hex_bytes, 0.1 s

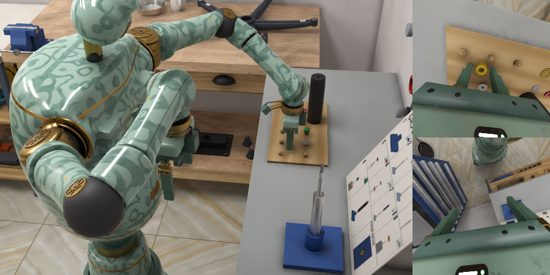R -87 739 867, 0 100 0, 28 0 96, 110. L 230 1068 1405, 0 100 1, 18 -1 98, 40. Base. Camera 1099, -2 60 80, 100 4 0

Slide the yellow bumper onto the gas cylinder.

8008008008008008000008038028057F67F9800FFF800800800
